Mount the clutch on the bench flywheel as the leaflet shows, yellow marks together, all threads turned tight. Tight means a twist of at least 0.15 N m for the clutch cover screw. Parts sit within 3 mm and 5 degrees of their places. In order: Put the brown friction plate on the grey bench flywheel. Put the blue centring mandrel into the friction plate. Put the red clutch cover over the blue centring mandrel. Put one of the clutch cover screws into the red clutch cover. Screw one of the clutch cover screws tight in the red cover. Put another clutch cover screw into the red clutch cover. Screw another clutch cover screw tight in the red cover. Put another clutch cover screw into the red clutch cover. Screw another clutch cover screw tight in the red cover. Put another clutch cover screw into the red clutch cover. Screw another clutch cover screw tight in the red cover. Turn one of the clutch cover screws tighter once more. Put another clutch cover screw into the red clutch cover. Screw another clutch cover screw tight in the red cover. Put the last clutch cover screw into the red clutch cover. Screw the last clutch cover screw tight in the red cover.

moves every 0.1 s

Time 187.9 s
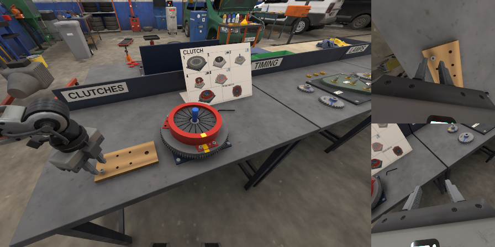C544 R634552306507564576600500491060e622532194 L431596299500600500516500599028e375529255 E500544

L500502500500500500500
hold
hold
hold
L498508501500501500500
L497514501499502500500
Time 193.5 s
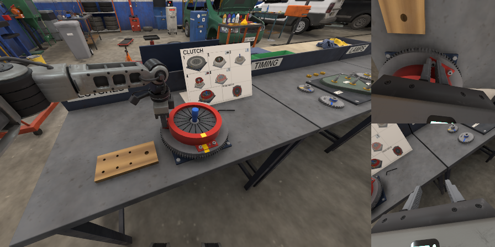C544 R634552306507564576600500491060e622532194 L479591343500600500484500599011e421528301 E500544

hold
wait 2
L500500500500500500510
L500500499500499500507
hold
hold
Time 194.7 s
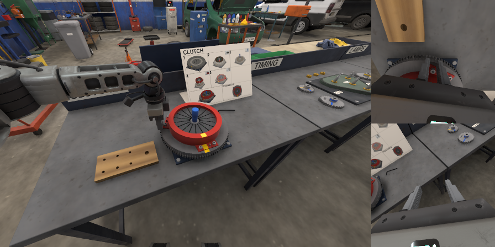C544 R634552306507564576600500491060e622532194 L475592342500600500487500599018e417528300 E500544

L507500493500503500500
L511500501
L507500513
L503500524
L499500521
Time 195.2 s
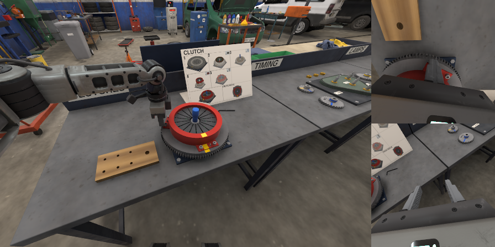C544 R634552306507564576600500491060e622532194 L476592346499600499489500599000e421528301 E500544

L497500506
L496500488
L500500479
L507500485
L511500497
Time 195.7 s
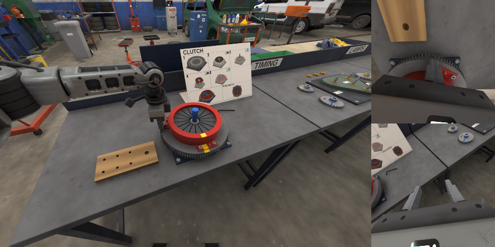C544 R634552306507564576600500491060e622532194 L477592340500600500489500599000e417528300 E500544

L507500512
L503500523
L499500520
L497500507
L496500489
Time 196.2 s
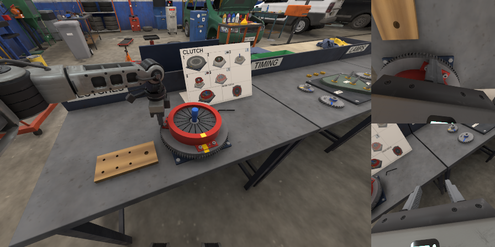C544 R634552306507564576600500491060e621532194 L475592345500600500490500599000e420529301 E500544

L500500479
L507500484
L511500497
L507500513
L503500523
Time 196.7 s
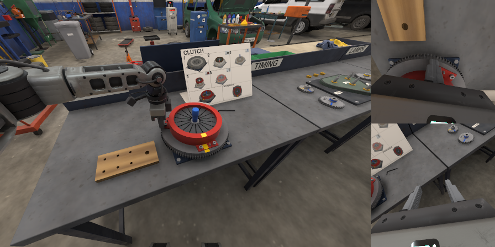C544 R634552307507564577600500491060e622532195 L477592343499600499489501599000e419529301 E500544

L499500520
L497499507
L496499489
L500500479
L507500485
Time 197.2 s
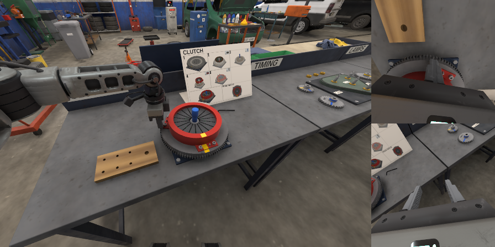C544 R634552306507564576600500491060e622532194 L476592340500600500490500599000e417529300 E500544

L511500498
L507500513
L503500523
L499500521
L497500506
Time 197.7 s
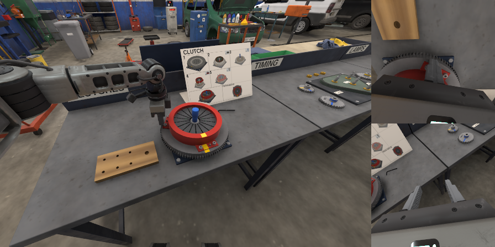C544 R634552306507564576600500491060e621532194 L476592346500600500490500599000e420529301 E500544

L497500489
L500500479
L507500485
L511500497
L507500513
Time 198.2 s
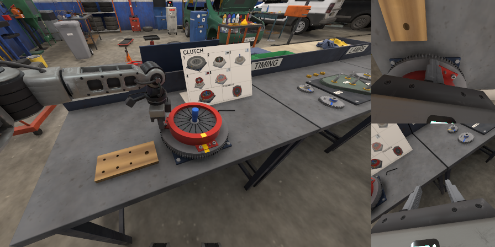C544 R634552307507564576600500491060e622532195 L477592340499600500489500599000e418529300 E500544

L503500523
L499500521
L497500506
L497500489e488497496
L500500479e488495495
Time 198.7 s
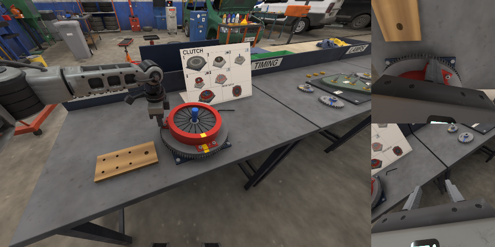C544 R634552306507564576600500491060e622532194 L475592343500600500490500599000e418529300 E500544

L507500485
L510500497
L506500513
L503500523
L499500521
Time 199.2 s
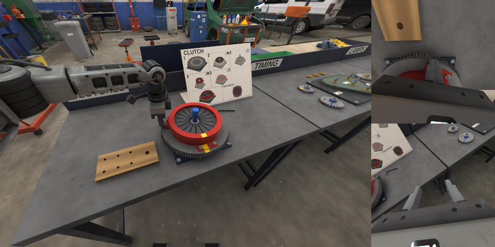C544 R634552306507564577600500491060e622532195 L476592344499600500489500599000e421528301 E500544

L497500506
L497500490
L500500479
L506500485
L511500497
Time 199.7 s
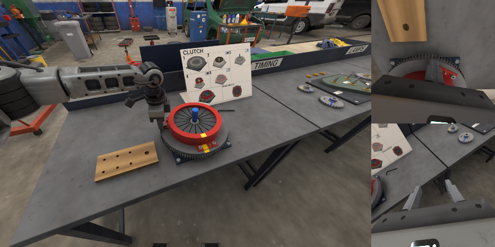C544 R634552306507564576600500491060e622532194 L476592340500600500490500599000e417528300 E500544

L507500513
L503500523
L497501524
L493501521504498498500
L493501514505491499500
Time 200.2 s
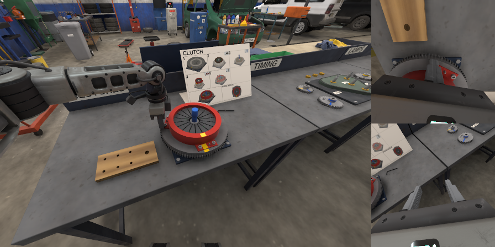C544 R634552307507564577600500491060e621532195 L476592342500600495491505599000e420529302 E500544

L494501508506485500526
L494501507505487500500
L493502511505493501500
hold
hold
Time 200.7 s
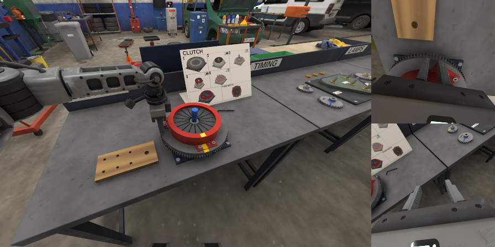C544 R634552307507564577600500491060e621532195 L477592339501600495480505598021e417529301 E500544

hold
hold
L501499500
hold
hold
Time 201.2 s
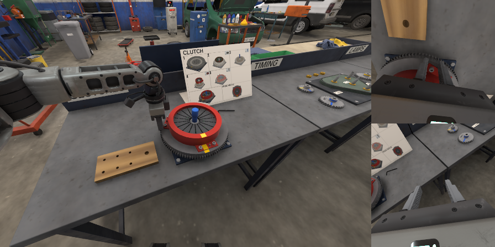C544 R634552306507564576600500491060e622532194 L475592342500600500477500597026e417529300 E500544

hold
L506499501500501500494
L511499503
L510499503
L505500501
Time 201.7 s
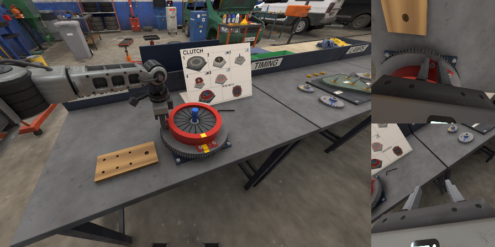C544 R634552306507564576600500491060e621532194 L478592343500600499478501598020e420529301 E500544

L502500500
L501500500
L501500500500500500480
hold
hold
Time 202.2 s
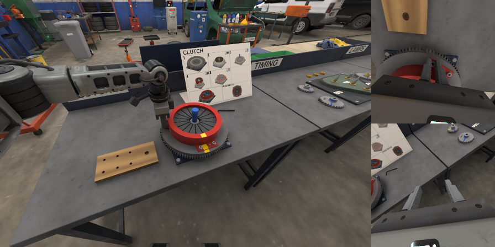C544 R634552306507564576600500491060e622532194 L479592343500600500478500598011e421529301 E500544

hold
L500500500500502500500
L500500500500508500500
L500500501500515500500
L500500501500520500500
L500500501500521500500
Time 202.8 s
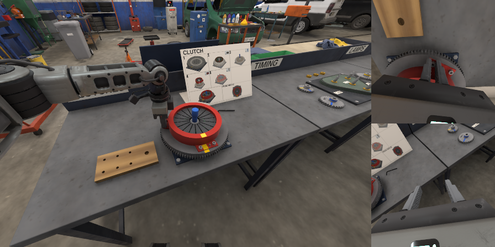C544 R634552306507564576600500491060e622532194 L479592343500600499496501600011e421529301 E500544

L500500500500520500500
L500500500500519500500
L500500500500513500500
L500500500500505500510
hold
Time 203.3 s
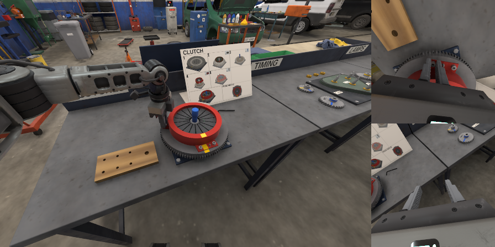C544 R634552306507564576600500491060e622532194 L479592344500600500521500598021e421529301 E500544

hold
hold
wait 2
L491490500501505502500
L481480499502511505538
L468477496503519509500
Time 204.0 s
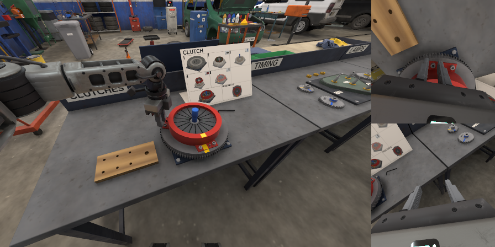C544 R634552306507564576600500491060e622532194 L475588343497600501529500596033e419526300 E500544

L457478492505526512500
L450477490508531514500
L447476488510534515500e458478472
L447476487512535514500
L448475486514535512500
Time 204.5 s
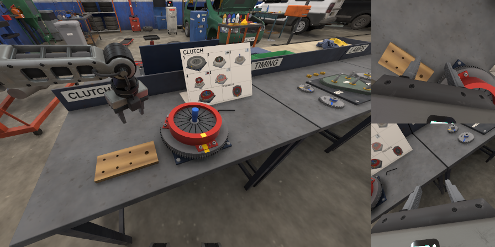C544 R634552306507564576600500491060e621532194 L449575338479595525576500565060e399516288 E500544

L450475485515535509500
L453475484515535507500
L456476483516533506500
L458476483516532504500
L462478482515530501500
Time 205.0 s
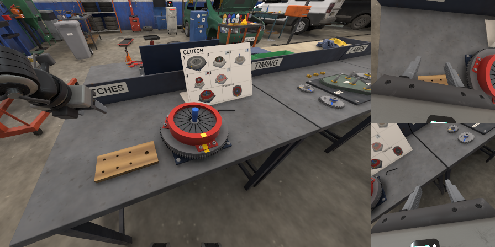C544 R634552306507564576600500491060e622532194 L427563330493581558599500513060e373523249 E500544

L465479482514528499500
L470482483513525499500
L476485486511521499500
L484489491507514499500
L492495496
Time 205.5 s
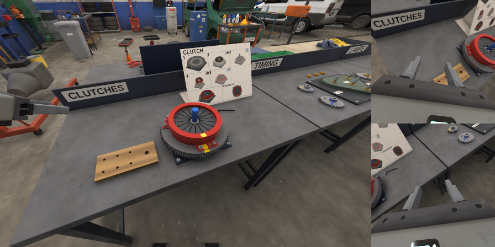C544 R634552307507564576600500491060e622532194 L411553322524566572595500468060e373535217 E500544

Le501505500
L500501501500500500500
hold
hold
hold
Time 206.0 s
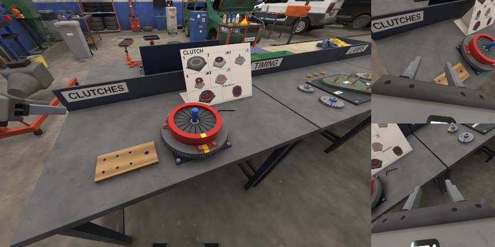C544 R634552306507564576600500491060e622532194 L410553321526564572594500466060e373536216 E500544

hold
hold
hold
hold
hold
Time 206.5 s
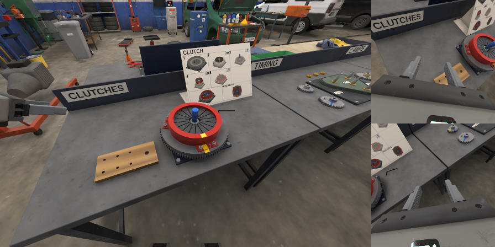C544 R634552306507564576600500491060e622532194 L410553321526565572594500466060e373536216 E500544

hold
hold
hold
hold
hold
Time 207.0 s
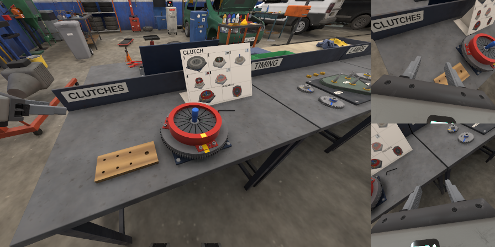C544 R634552306507564576600500491060e622532194 L410553321526565572594500466060e373536216 E500544

done
